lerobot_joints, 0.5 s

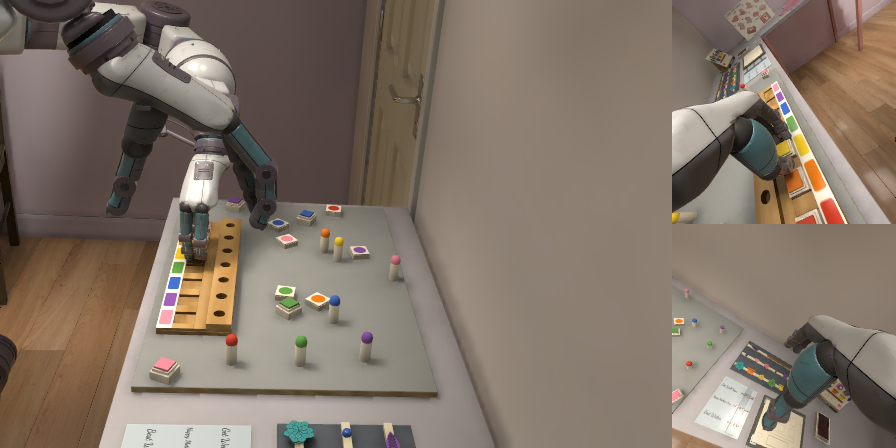R joints 42 94 14 108 90 -77 19, 616 -560 389, 0 0 -100, 100 0 0, 119, tips 21 -14 152, 30 130 154, 6 130 155. L joints 112 44 -94 118 92 -48 -21, 572 -9 46, 0 0 -100, 1 100 0, 28, tips 21 -34 153, 34 -82 155, 9 -82 154. Torso joints 385. Base. Camera 691 -1271 722, 10 89 -44, 99 -7 8
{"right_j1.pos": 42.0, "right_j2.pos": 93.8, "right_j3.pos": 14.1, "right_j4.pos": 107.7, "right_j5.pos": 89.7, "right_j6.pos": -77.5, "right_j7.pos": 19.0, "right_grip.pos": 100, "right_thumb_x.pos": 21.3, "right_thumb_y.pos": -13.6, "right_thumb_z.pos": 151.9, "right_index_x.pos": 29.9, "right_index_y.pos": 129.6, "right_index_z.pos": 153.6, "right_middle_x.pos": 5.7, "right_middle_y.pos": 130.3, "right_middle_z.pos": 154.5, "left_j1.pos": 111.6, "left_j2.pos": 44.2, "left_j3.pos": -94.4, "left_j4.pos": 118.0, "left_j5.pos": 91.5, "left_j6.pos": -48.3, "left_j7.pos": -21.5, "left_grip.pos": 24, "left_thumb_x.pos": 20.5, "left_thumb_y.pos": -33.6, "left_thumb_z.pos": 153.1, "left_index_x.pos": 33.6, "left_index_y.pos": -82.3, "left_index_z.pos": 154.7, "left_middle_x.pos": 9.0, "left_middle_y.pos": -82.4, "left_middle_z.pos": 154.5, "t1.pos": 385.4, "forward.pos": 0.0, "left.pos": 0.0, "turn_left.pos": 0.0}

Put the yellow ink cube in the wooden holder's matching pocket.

{"right_j1.pos": 42.0, "right_j2.pos": 93.8, "right_j3.pos": 14.1, "right_j4.pos": 107.7, "right_j5.pos": 89.6, "right_j6.pos": -77.5, "right_j7.pos": 19.0, "right_grip.pos": 100, "right_thumb_x.pos": 21.2, "right_thumb_y.pos": -13.5, "right_thumb_z.pos": 151.9, "right_index_x.pos": 30.0, "right_index_y.pos": 129.5, "right_index_z.pos": 153.6, "right_middle_x.pos": 5.7, "right_middle_y.pos": 130.2, "right_middle_z.pos": 154.5, "left_j1.pos": 112.2, "left_j2.pos": 44.0, "left_j3.pos": -95.3, "left_j4.pos": 118.0, "left_j5.pos": 91.6, "left_j6.pos": -47.7, "left_j7.pos": -21.2, "left_grip.pos": 28, "left_thumb_x.pos": 20.4, "left_thumb_y.pos": -30.1, "left_thumb_z.pos": 153.3, "left_index_x.pos": 33.8, "left_index_y.pos": -85.4, "left_index_z.pos": 154.8, "left_middle_x.pos": 9.0, "left_middle_y.pos": -85.7, "left_middle_z.pos": 154.7, "t1.pos": 385.9, "forward.pos": 0.1, "left.pos": 0.0, "turn_left.pos": 0.0}
